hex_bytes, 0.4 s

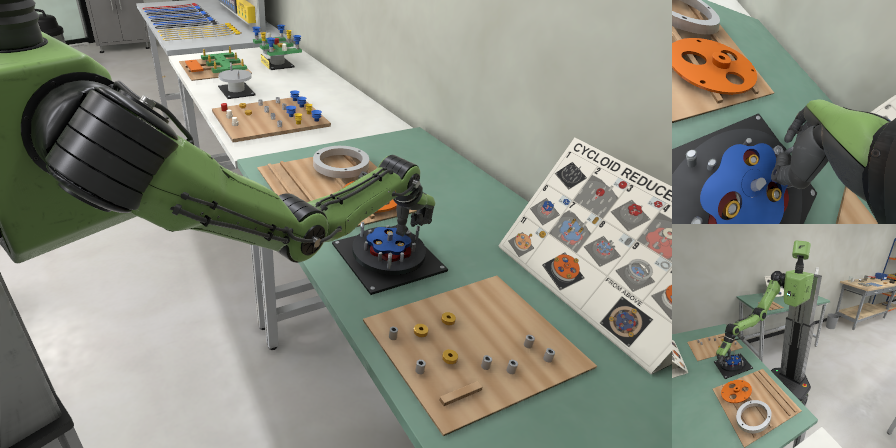R 188 674 965, 0 100 -1, 64 1 77, 11, tips 18 29 106, 18 65 108, 6 44 72, -10 40 64. Base. Camera 1570, 1 56 83, 100 -2 0

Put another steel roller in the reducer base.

7FE7F96848187F47E5DAC7F47EB8067FD8268098007F781A80180180E800800800
